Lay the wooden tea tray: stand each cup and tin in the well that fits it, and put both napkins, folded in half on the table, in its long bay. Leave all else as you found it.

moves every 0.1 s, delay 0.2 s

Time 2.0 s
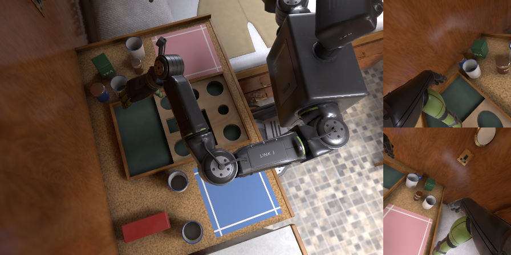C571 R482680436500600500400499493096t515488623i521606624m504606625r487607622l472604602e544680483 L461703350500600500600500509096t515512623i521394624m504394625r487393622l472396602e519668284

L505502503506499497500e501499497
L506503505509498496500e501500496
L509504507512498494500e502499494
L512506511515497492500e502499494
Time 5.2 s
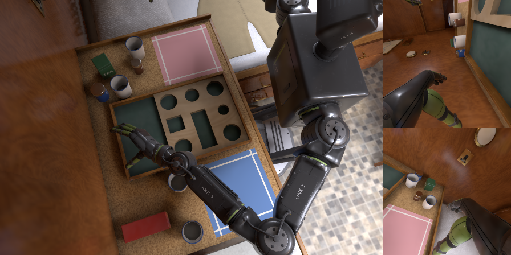C571 R482680436500600500400500493096t515488623i521606624m504606625r487607622l472604602e545680483 L450707301420556478539520410096t515512623i521394624m504394625r487393622l472396602e552671240

L509512487507491490500
L506508492505494493500
L503503496
L502501499501499499500
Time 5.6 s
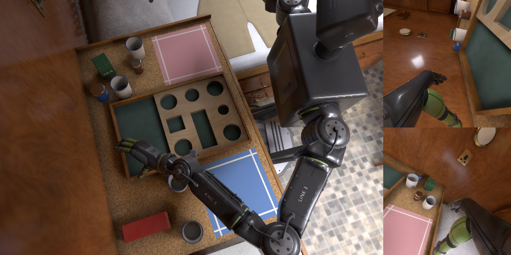C571 R482680436500600500400500493096t515488623i521606624m504606625r487607622l472604602e545680483 L454714295434571475555523420096t515512623i521394624m504394625r487393622l472396602e555671239

hold
hold
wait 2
L501498500
L501497500
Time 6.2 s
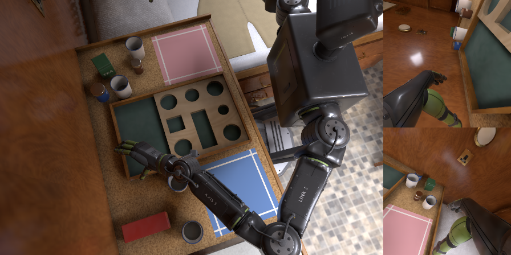C571 R482680436500600500400500493096t515488623i521606624m504606625r487607622l472604602e545680483 L454715295435571475556524421096t515512623i521394624m504394625r487393622l472396602e555671238

hold
hold
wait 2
R501499498499500500500
R501499496498501500500
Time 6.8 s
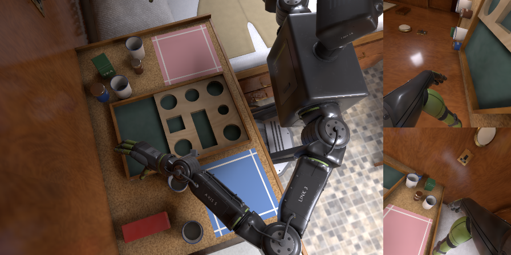C571 R482680436500600500400500493096t515488623i521606624m504606625r487607622l472604602e545680483 L454714295435571475556524421096t515512623i521394624m504394625r487393622l472396602e555671238

R500498493496502500500
R500498489493502500500e498499499
R500498485491503500500e500498501 Le498498501
R500497483489504500500e500497500 L502499499
